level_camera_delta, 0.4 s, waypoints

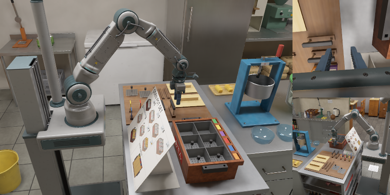R 181 709 1130, 0 100 0, 13 0 -99, 42. Base. Camera 859, 1 52 85, 100 -1 0

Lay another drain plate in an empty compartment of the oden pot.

R422500628500500500500 B500500500
